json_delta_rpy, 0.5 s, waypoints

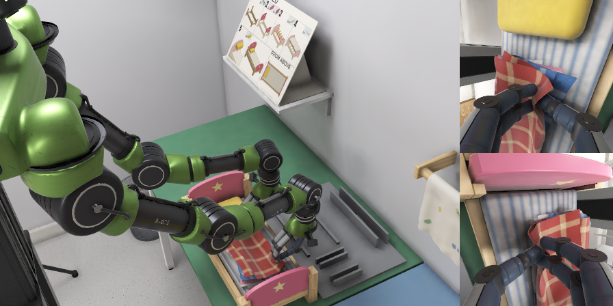R 554 -31 117, -60 0 -80, -80 0 60, 0, tips 0 -1 142, 12 13 145, -12 3 145. L 538 141 123, -59 -4 -80, 80 6 -60, 0, tips 0 8 144, 12 -7 146, -12 -6 146. Base. Camera 90 -942 1292, 28 74 -61, 91 -41 -8

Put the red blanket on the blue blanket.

{"right": {"position": {"x": 0.8, "y": -0.3, "z": 1.4}, "grip": 0.12, "thumb": {"thumb_x": 0.0, "thumb_y": -15.7, "thumb_z": 4.2}, "index": {"index_x": 0.0, "index_y": 2.2, "index_z": 1.6}, "middle": {"middle_x": 0.0, "middle_y": 11.4, "middle_z": 1.4}}, "left": {"position": {"x": 1.5, "y": -0.1, "z": 0.1}, "grip": 0.11, "thumb": {"thumb_x": 0.0, "thumb_y": 8.7, "thumb_z": 0.9}, "index": {"index_x": 0.0, "index_y": -8.0, "index_z": 0.7}, "middle": {"middle_x": 0.0, "middle_y": -8.7, "middle_z": 0.2}}, "base": {"forward": 0.0, "left": 0.1, "turn_left": 0.0}}
